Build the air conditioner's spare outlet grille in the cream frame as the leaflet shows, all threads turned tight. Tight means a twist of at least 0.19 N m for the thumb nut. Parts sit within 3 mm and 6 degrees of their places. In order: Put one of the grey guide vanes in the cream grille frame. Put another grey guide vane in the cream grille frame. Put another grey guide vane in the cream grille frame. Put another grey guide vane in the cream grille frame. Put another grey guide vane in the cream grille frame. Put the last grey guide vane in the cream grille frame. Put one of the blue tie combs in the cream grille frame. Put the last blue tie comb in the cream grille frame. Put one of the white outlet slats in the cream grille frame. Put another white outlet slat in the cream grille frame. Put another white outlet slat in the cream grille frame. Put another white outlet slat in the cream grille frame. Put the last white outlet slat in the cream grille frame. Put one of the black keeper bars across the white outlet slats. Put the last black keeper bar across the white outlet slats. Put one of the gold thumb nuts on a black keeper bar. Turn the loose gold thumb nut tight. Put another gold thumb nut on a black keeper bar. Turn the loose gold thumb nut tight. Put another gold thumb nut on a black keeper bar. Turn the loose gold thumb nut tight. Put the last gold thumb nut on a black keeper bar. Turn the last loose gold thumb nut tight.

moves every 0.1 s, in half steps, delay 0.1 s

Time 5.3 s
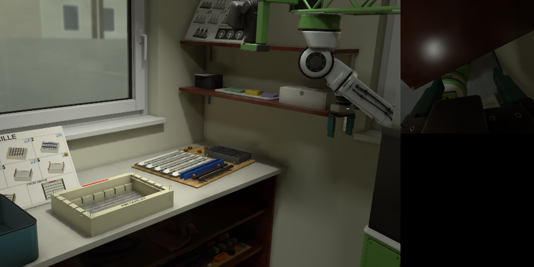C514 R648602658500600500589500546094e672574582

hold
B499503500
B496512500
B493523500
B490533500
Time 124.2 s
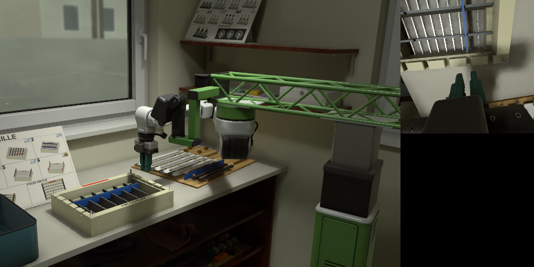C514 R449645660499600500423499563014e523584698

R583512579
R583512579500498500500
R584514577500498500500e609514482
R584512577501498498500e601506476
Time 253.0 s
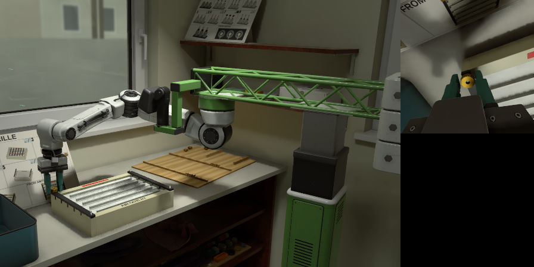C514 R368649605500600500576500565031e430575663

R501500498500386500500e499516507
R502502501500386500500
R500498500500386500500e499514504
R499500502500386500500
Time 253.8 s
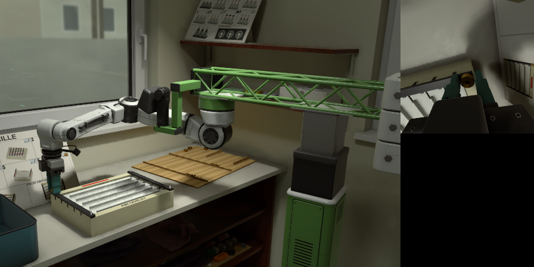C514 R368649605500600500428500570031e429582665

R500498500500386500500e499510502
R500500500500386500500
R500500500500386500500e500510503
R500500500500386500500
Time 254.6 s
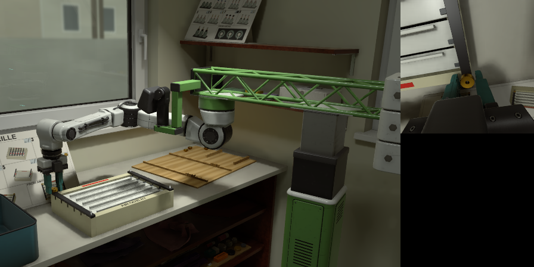C514 R368649605500600500437500422031e428587666

R500498500500386500500e500504500
R500500500500386500500
R500498500499386502500e499504502
R500498500499388502500
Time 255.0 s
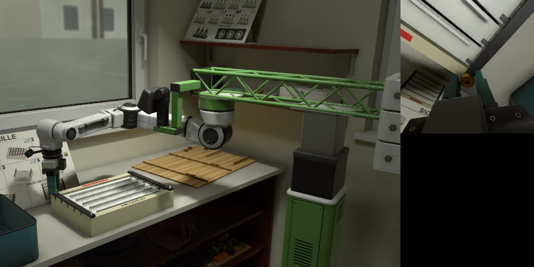C514 R367649605500600500504500400031e428589666

R500500500500420500500
R500502500500464500500
R500498500
R502498501500498500483
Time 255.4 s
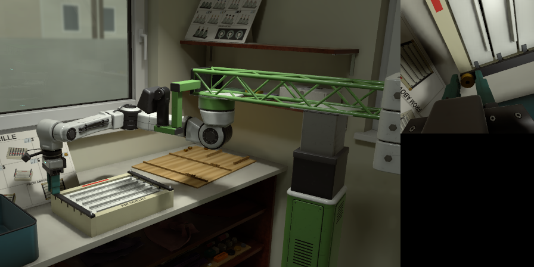C514 R367649605500600500558500418031e428590666

hold
hold
hold
hold
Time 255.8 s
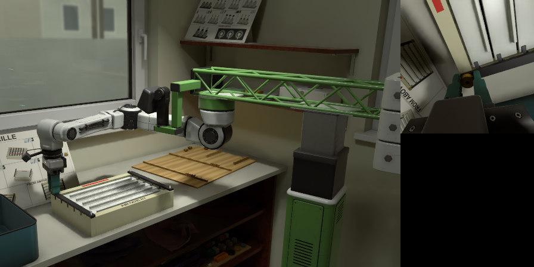C514 R368649605500600500558500419024e428590667

hold
hold
hold
R500500500500546500500e502492501
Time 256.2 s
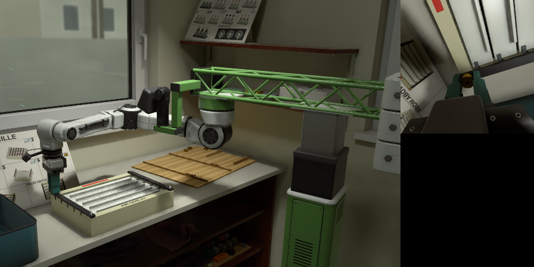C514 R368649605500600500558500419024e428590667

R500500500500590500500
R500500500500608500500e500490497
R500500500500608500500
R500500500500610500500e500492497
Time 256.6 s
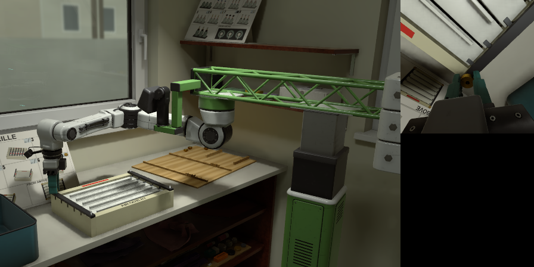C514 R368649605500600500501500400024e428589667

R500500500500610500500
R500500500500610500500e500490497
R500500500500608500500
R500500500500608500500e501488498
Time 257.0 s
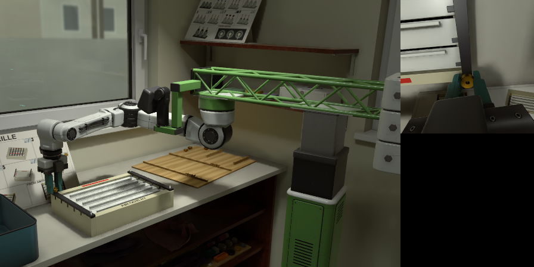C514 R368649605500600500429500429024e428587666

R500500500500610500500
R500500500500610500500e501490498
R500500500500610500500
R500500500498610499500e501488498
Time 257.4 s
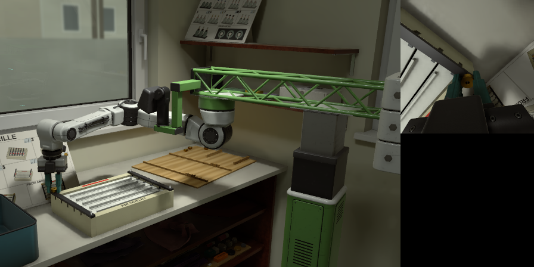C514 R368649605500600500400500501024e428585666

R500500500498610499500
R500500500500610500500e501486496
R500500500500608500500
R500500500500608500500e501486496
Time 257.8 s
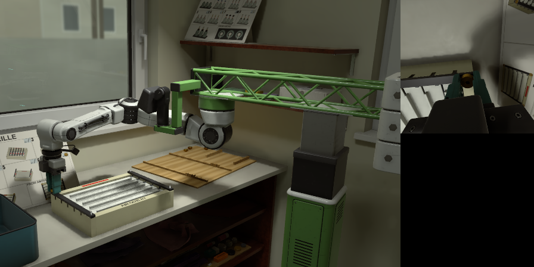C514 R368649605500600500431500572024e429583665

R500500500500610500500
R500500500500610500500e501486496
R500500500500608500500e502482494
R500500500500598500500
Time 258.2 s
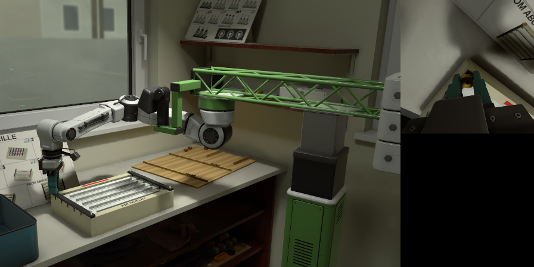C514 R368649605500600500503500600024e429580665

R500500500500586500500
R500500500500574500500e502486497
R500500500500562500500
R500500500500552500500
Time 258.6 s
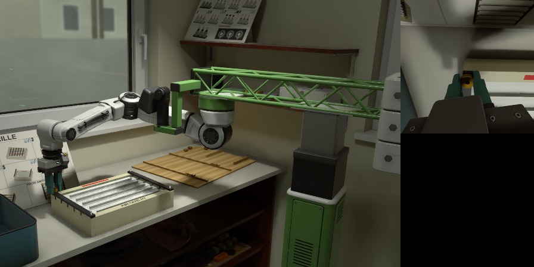C514 R368649605500600500559500581024e429577664

R500500500500546500500
R500500500500544500500e502490497
R500500500500544500500
R500500500500542500500
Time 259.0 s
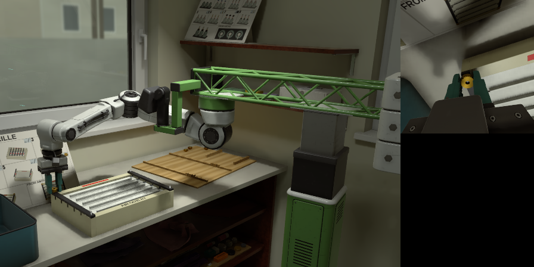C514 R368649605500600500583500556024e430576663

R500500500500542500500
R500500500500544500500
R500500500500544500500e501488493
R500500500499542502500
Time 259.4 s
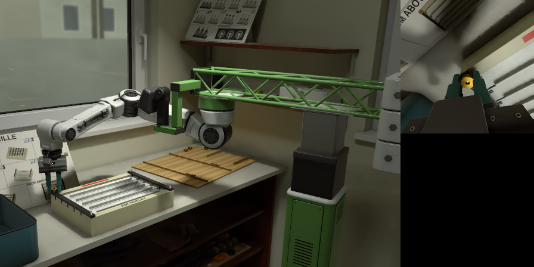C514 R368649605500600500596500528024e430575663

R500500500499540502500
R500498500500532500500
R500498500500524500500
R500500500500500500500
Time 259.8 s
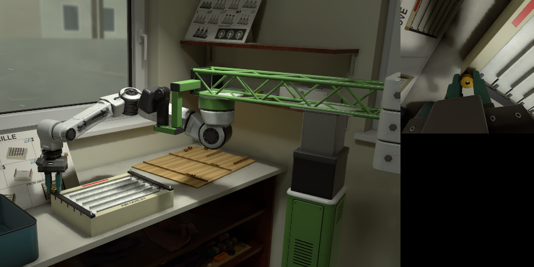C514 R368649605500600500600500504024e430573662

hold
R500500500500494500500
hold
hold
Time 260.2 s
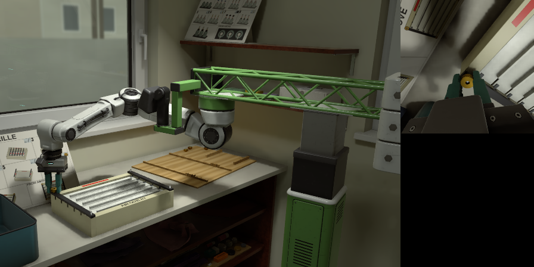C514 R368649605500600500600500505024e430573662

R500500500500500500512
hold
hold
hold
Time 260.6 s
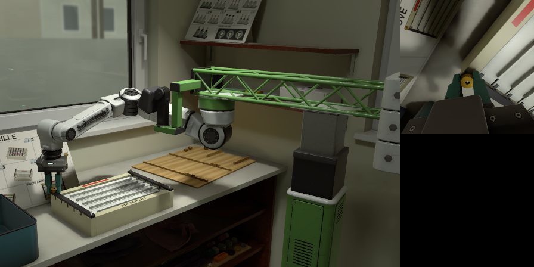C514 R368649605500600500600500506024e430573662

hold
hold
hold
hold
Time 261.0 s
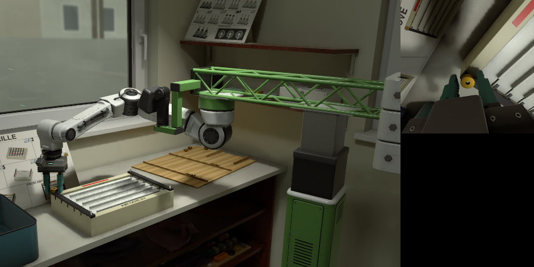C514 R368649605500600500600500505036e430573662

R502480501
R502462504500498500500
R509450520500492500500
R519454541500484500500e523464536
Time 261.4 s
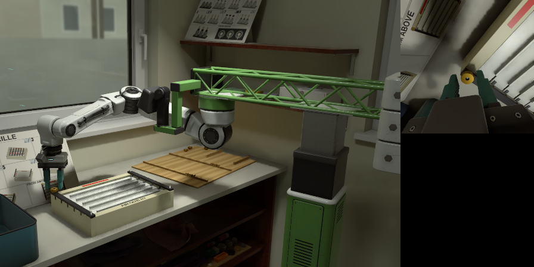C514 R368646606500600500600500506036e431571663

R532472569500476500500e531482570
R540494588500468500500e537508595
R543514600500464500500
R546522600500464500500
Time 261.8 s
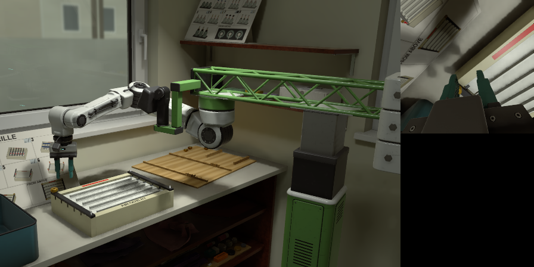C514 R375640621499600500597501526036e437568676

R547526599500464500500e553506585
R550524598501466498500e557504579
R550520598501466498500e561504574
R553520598500466500500e567508573
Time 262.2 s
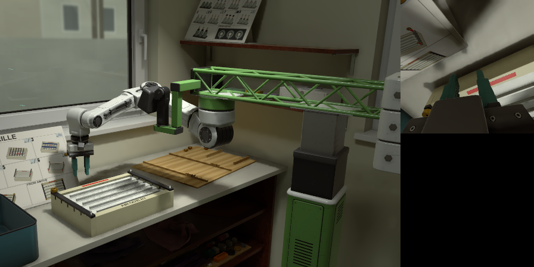C514 R383645640499600500588501547036e448570695

R554518596500466500500e572506570
R554516596500466500500e574506564
R555512598501468498500e576504558
R557512596501468498500e579508555
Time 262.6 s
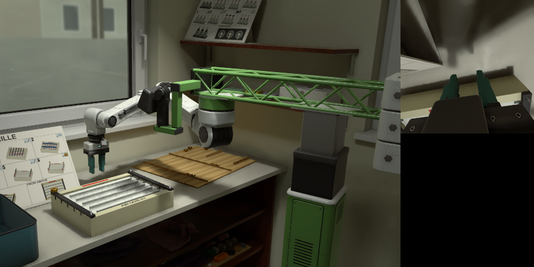C514 R394649660499600499574501568036e463571710

R557512596501466498500e583508550
R557512596500466500500e585508544
R557512596500468500500e584508539
R557510596500468500500e584508533
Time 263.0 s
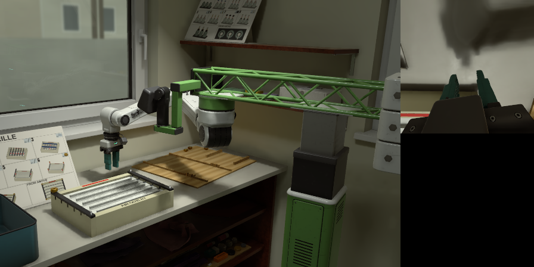C514 R408652684499600499553501585036e480573721

R559510596501468498500e583508527
R559508596501468498500e584510523
R558508594500468500500e582510519
R559508596500468500500e578508514
